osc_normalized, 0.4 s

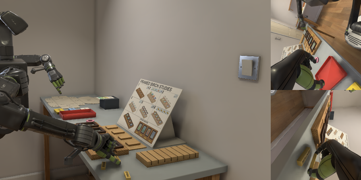R 381 -445 24, 75 -12 -65, 16 99 1, 31, tips 16 14 125, 15 75 125, 6 45 63, -10 43 56, -22 42 51. L 315 335 165, 42 -4 -91, 9 100 0, 38, tips 15 -11 125, 15 -82 125, 6 -44 74, -10 -41 66, -21 -39 60. Base. Camera -1 -1382 461, 43 89 -16, 90 -44 3

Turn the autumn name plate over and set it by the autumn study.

[-0.002, 0.000, -0.058, -0.014, -0.016, 0.000, 0.68, 0.000, 0.000, 0.000, 0.000, 0.000, 0.000, 0.000, 0.000, 0.000, 0.000, 0.000, 0.000, 0.000, 0.000, 0.000, 0.000, 0.000, 0.000, 0.000, 0.000, 0.000, 0.21, 0.000, 0.000, 0.000, 0.000, 0.000, 0.000, 0.000, 0.000, 0.000, 0.000, 0.000, 0.000, 0.000, 0.000, 0.000, 0.000, 0.000, 0.000]
